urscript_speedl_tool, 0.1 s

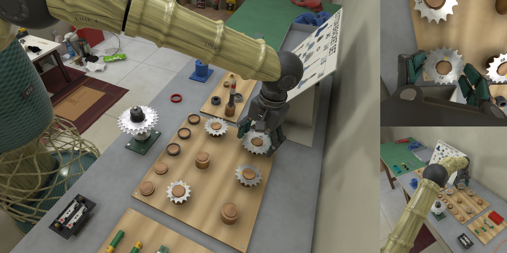R 189 508 419, -1 100 1, -71 -1 71, 84. Camera 546, -1 73 68, 100 1 0

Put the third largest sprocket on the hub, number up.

speedl(in_tool([0.007, 0.014, -0.060, -0.01, 0.00, 0.18]), a=5)
rq_move(92)
